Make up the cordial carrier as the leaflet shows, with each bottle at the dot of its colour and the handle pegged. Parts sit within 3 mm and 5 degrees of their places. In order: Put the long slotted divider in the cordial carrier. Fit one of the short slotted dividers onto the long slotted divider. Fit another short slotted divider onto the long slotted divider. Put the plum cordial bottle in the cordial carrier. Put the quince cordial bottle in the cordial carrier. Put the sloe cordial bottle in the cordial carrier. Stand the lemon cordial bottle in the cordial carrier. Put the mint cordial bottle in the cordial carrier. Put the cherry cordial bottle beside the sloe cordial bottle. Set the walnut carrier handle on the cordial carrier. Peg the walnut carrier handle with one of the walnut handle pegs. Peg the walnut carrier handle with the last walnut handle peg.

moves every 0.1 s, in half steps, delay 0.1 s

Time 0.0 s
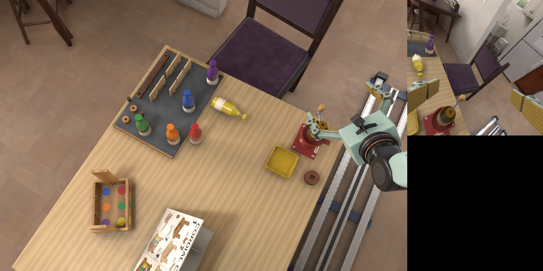C570 R598743363493559581585462536176e606579267

hold
B500497500
B500491500
B501481500
B501471500
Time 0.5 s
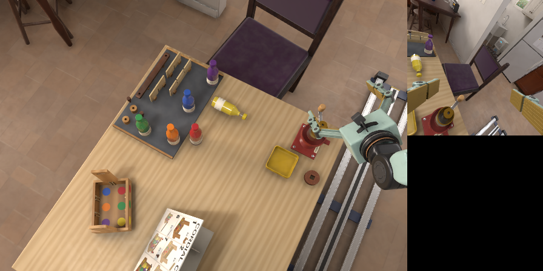C570 R599743365493559581585462536176e607579268

B501462500
B501455500
B501449500
B502444500
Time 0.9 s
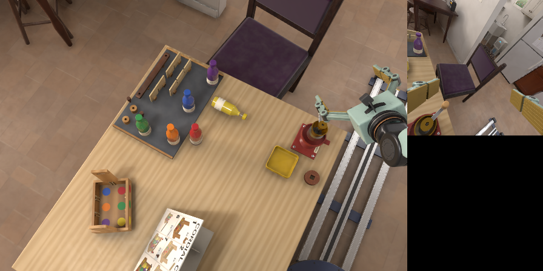C570 R608743380493559581585462536176e615579282

B502439500
B502436500
B502434499
B502435499
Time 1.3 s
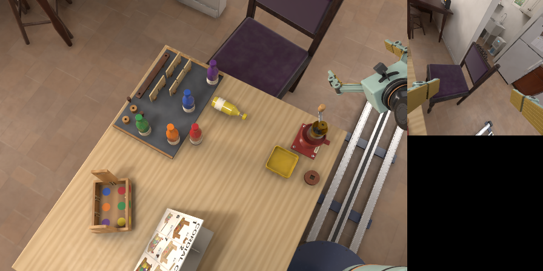C570 R621743403493559581585462536176e627579304

B502436500
B501439500
B501443500
B502449500
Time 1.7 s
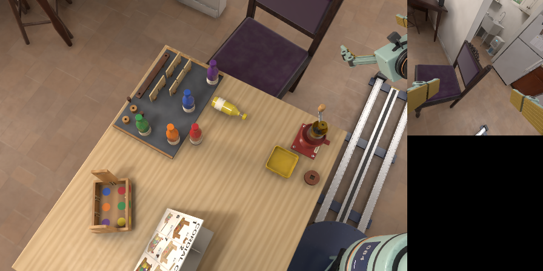C570 R634744427493559580585462536176e641579328

B502456500
B501463500
B501472500
B501481500
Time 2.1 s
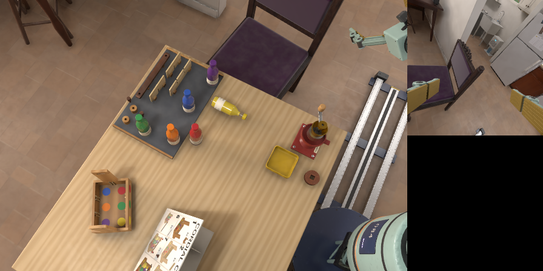C570 R643743443492559580585462536176e650579345

B500490500
hold
hold
hold
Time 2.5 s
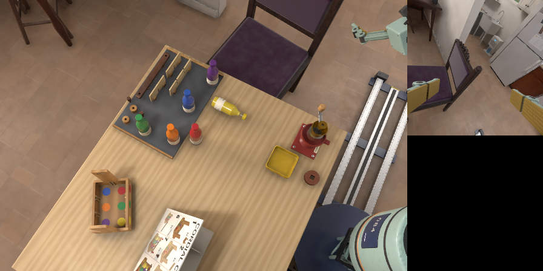C570 R645743446492559580585462536176e653579350

hold
hold
hold
R489486498501498498460
R474470497500492496460
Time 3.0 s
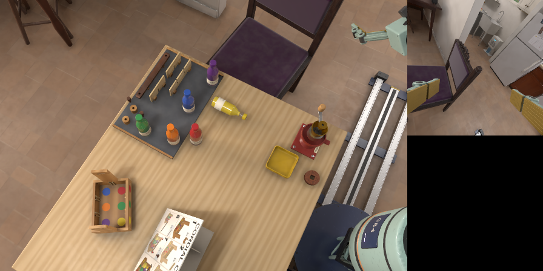C570 R645743446493559581585462536176e653579350

R445466491498486492460
R418470489496482491500
R398480489495476488460
R394486487494474487460
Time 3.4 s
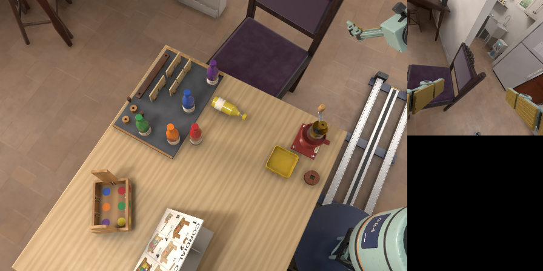C570 R634737445489560579580458544152e648574342

R392496486490472485460
R390500487490470485460
R391502485491468483460
R392504486491468483460
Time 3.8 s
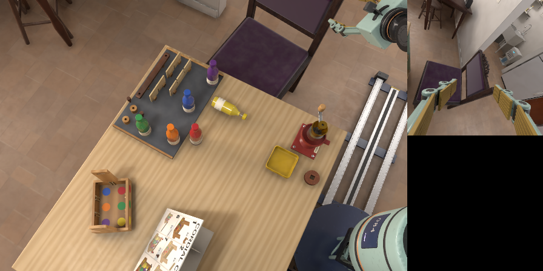C570 R611736442482566573564452560094e638571336

R392508486488468484461
R396508488488468484500
R396510488489468482500
R399512487489468482500
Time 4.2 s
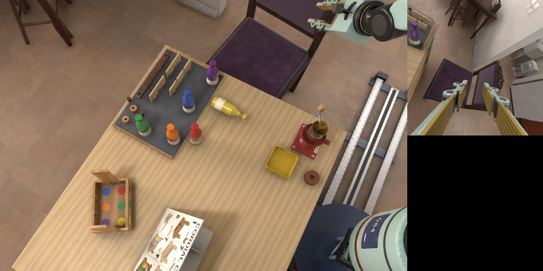C570 R588737439476574563542449575041e629571333

R401514487491468483500
R401516487490468485500
R400518488490468485500
R400518488491468483500
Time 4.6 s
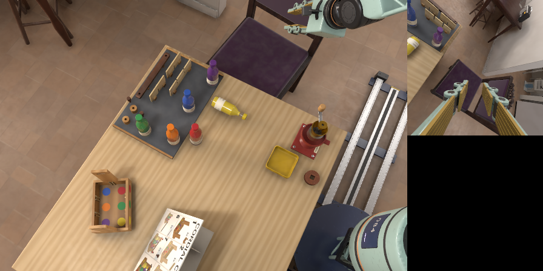C570 R566740436474582552516451586041e619574333

R400520485491468483500
R395524481491468483500
R393526481491468483500
R399524483491468483500
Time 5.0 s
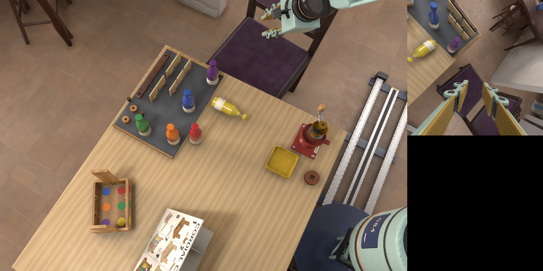C570 R546745434476588540489457590041e608580336

R400526485492468486500
R401530487491468488500
R401536487491468488500
R401538487491466488500
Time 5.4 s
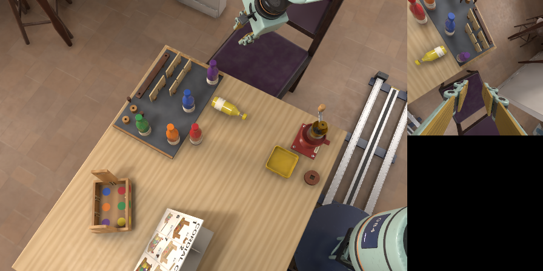C570 R524750430480594528463466587041e594589340

R400540488491468488500
R402542489493468489500
R403548488493470489500
R406552487492472491500
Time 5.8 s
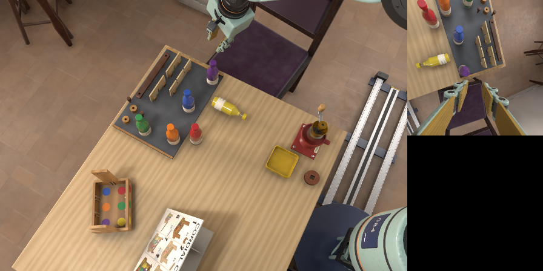C570 R503759428486598517440478577041e577603345

R409560489493472492500
R413566491493472492500
R420574490494476494500
R428580493494478494500
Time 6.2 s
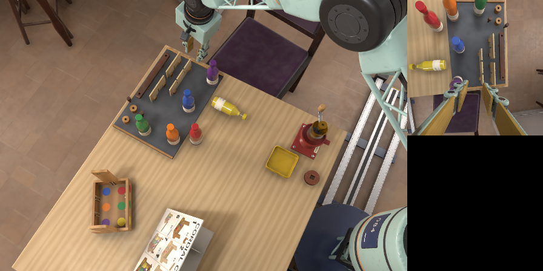C570 R483771425493599508423490563041e561622350

R446584494494480494500
R461584496494484494500
R480568498497490498500
R491548499497494501500
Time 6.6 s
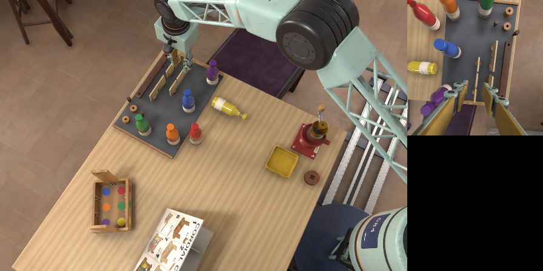C570 R471788423500600501414500552041e548645354

R499522502499498502500
hold
hold
hold
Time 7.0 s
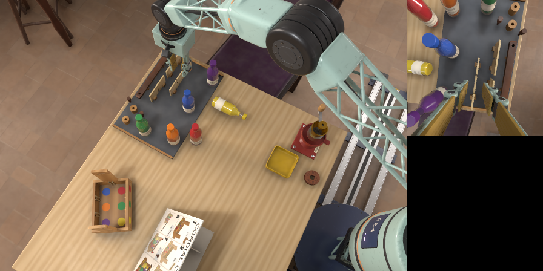C570 R470795423501600499413501549041e546651356

R500520500502500501480
R500540500
R498548499
R498540499501500503500
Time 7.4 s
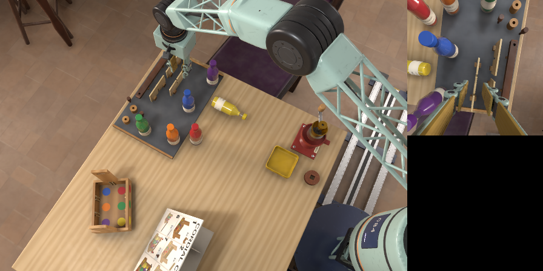C570 R470799423500600500413500549039e545653356

R500530500
R502524501
R500512500
hold
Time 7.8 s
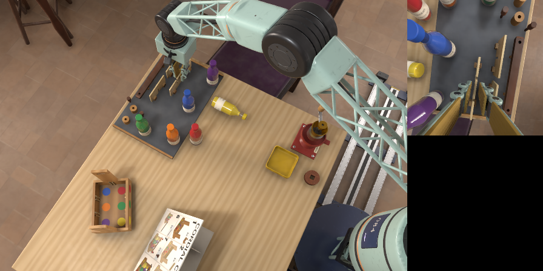C570 R470806423500600500413500549021e544657357

hold
R500500500500500500479
R500500500
hold
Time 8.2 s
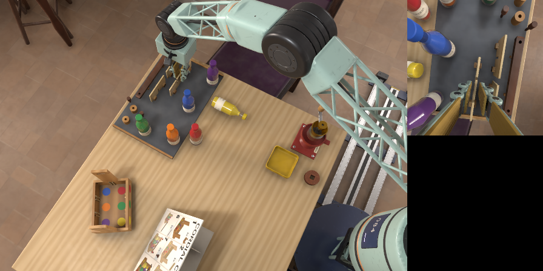C570 R470806423499600500413499549021e544657357

hold
hold
hold
hold
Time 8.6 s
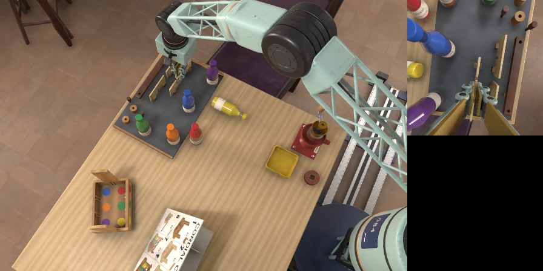C570 R470806423499600500413499549004e544657357

hold
R500484500
R500468500
R501452498
R499450495
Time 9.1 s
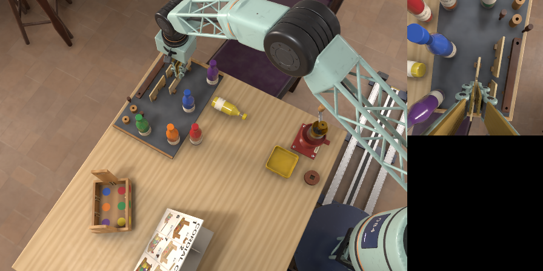C570 R470802423499600501413499549004e545655357

R496438479
R494426459499498497500
R490426438
R485432422499498497500
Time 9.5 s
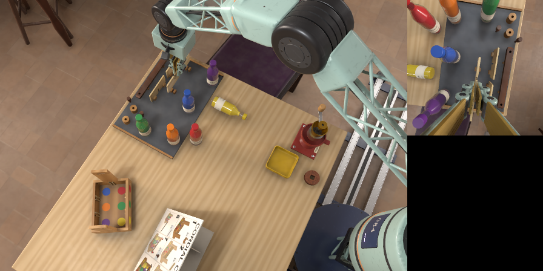C570 R469788417499600501413498549004e547644352

R481444413497496498500
R480452407497496498500
R478460406
R478466404497496498500
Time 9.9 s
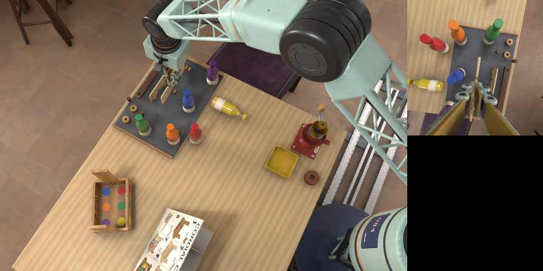C570 R465776398499600502412498547004e546629340

R474470402
R472474401497496498500
R473478399
R472482401498496499500
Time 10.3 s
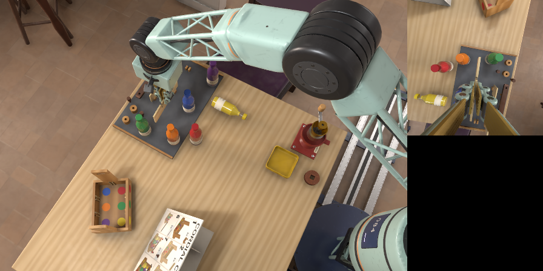C570 R459770377499600501410498545004e545620327

R471486400498496499500
R469488399498496499500
R468490400497496498500
R465494401497496501500
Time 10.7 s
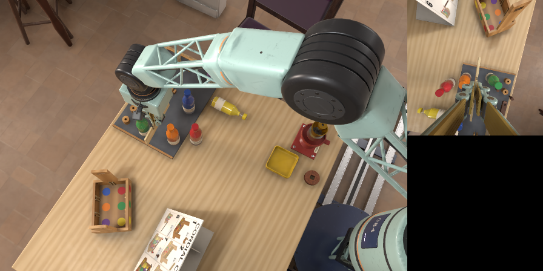C570 R453767355499600502409499542004e542615314

R462500402497496501500
R463502400497496501500
R461504403497496501500
R459508404497496501500
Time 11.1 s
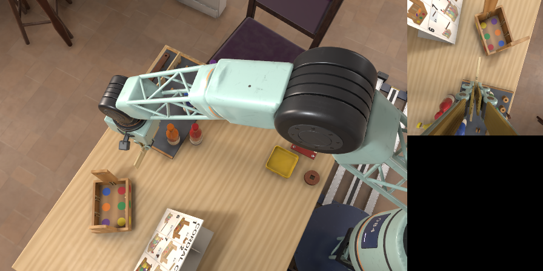C570 R445767334500600501408499540004e537614302

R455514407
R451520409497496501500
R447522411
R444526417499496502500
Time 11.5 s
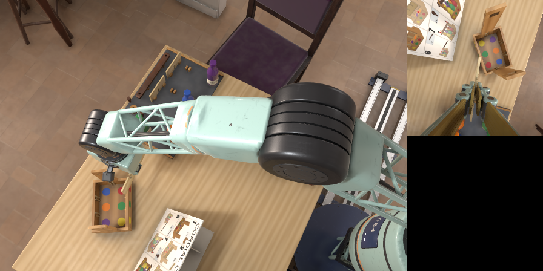C570 R435770314500600501407500537004e531618290

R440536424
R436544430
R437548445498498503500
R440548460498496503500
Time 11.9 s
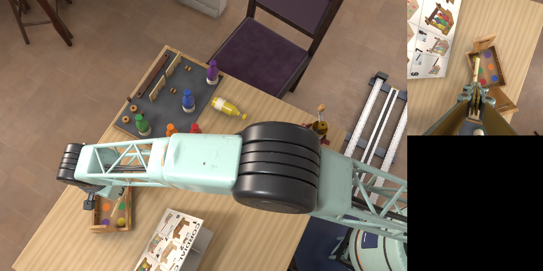C570 R423778298501600501407501536000e521629281

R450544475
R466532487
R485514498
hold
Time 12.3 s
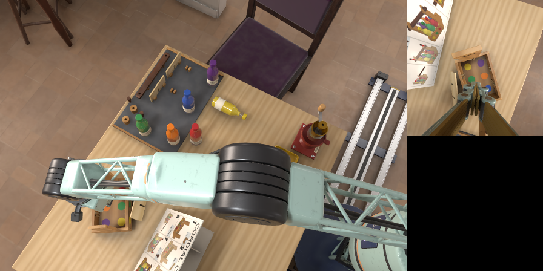C570 R413786292501600501406501534000e514642277

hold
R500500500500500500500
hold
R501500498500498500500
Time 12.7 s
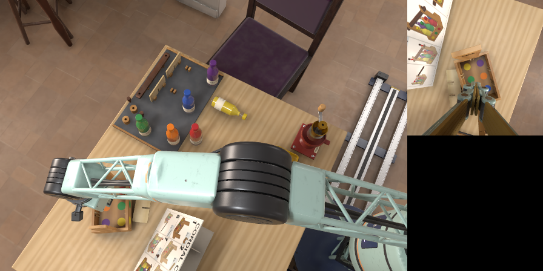C570 R413786293501600500406500534000e514642277

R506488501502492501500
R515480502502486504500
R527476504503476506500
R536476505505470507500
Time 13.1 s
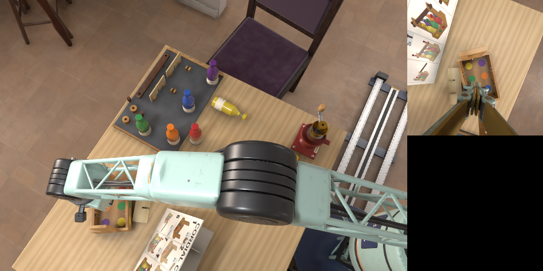C570 R415783293499600502404498527000e515638277

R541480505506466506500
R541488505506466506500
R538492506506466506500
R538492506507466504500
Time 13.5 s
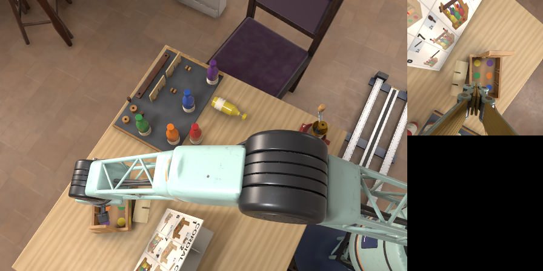C570 R424780294492600505400491501000e523625276

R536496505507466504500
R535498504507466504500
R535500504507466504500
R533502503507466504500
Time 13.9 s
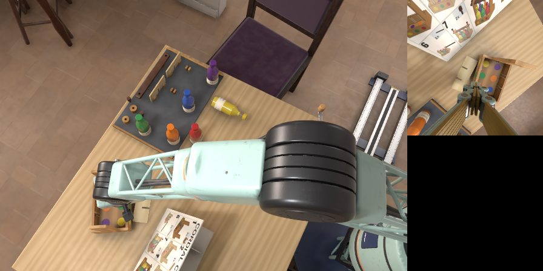C570 R432779295485599507404487475000e529616276

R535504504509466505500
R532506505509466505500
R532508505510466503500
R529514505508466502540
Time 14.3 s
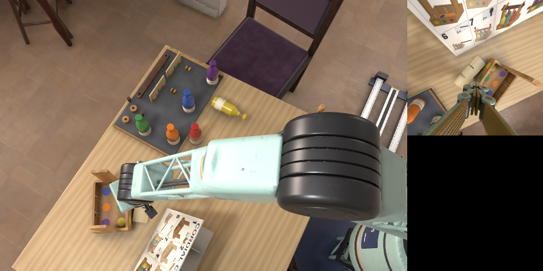C570 R439780296478597508415485450000e534610276

R526518503508466502540
R523520504509468505540
R519526504509468505540
R514530504509466505540
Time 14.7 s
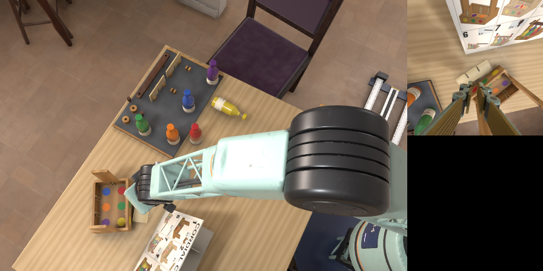C570 R444784297473596509431487429021e536608277

R507534504510466506540
R502534504510468506540
R496536502510468506540
R493538500509466508540
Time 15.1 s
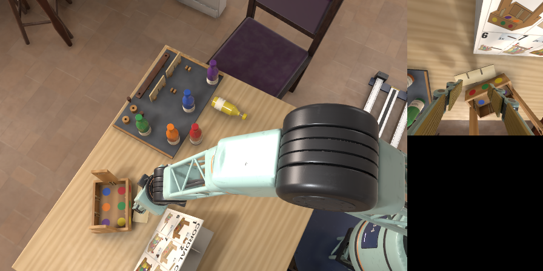C570 R445792298467594508451490413078e534610279

R491542499511466509540
R490540501511468509540
R490542501511470509540
R490542501509474508540
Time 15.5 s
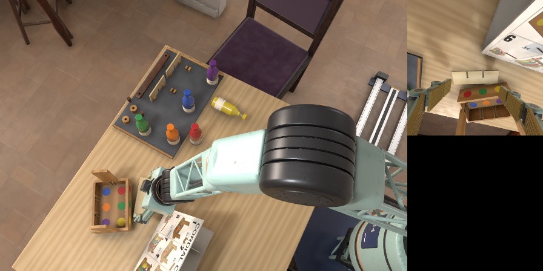C570 R443800298459591507475496403136e530617282

R493534500506480506533
R496522500504488505500
hold
hold
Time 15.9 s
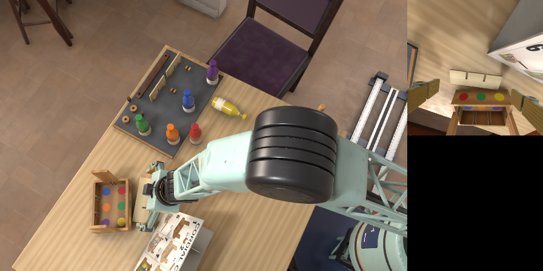C570 R442807298455589505488500401176e526623284

R499500502500500500500
hold
R500502500
R500506500
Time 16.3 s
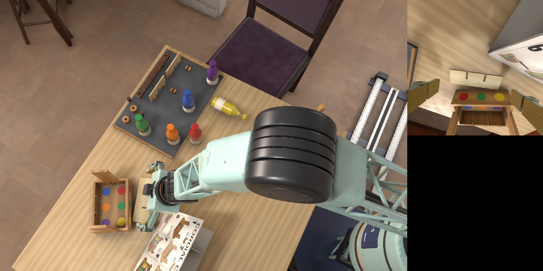C570 R442807298455589505488500401176e526623284

R495524501
R492540502
R489546503
R492538502
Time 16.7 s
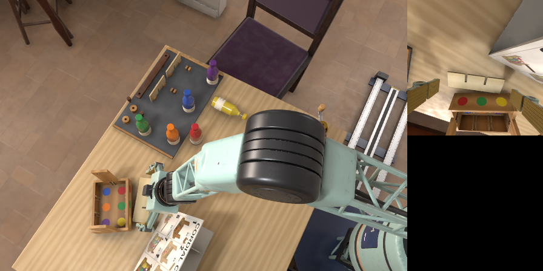C570 R441813298456589505488500401176e523627284

R493528500
R495518501
R497510501
R500504500499500502500
